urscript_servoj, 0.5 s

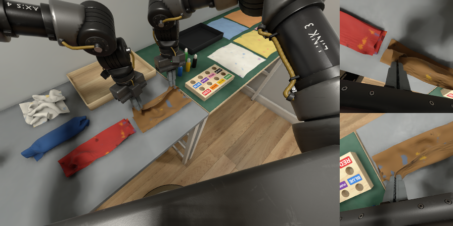R joints 113 6 -126 79 -69 38 -36, 556 -134 93, -19 -4 -98, -25 97 1, 2. L joints 112 6 -113 100 -58 26 43, 470 20 86, -14 -13 -98, 61 -79 2, 2. Torso joints 629. Base. Head -14 55. Camera 120 -17 514, 56 -14 -82, -24 -97 0
servoj([1.9739, 0.1122, -2.1907, 1.3768, -1.1995, 0.6679, -0.6275]) # right
rq_move(250) # right
servoj([1.9492, 0.1104, -1.9739, 1.7367, -1.0063, 0.4460, 0.7527]) # left
rq_move(249) # left
set_torso([0.629])
set_base([0.000, 0.000, 0.0000])
set_head([-0.2435, 0.9610])

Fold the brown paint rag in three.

servoj([1.9633, 0.0789, -2.2117, 1.3099, -1.2002, 0.6943, -0.6595]) # right
rq_move(246) # right
servoj([1.9467, 0.1140, -1.9878, 1.7038, -1.0085, 0.4621, 0.7166]) # left
rq_move(247) # left
set_base([0.000, 0.000, -0.0005])
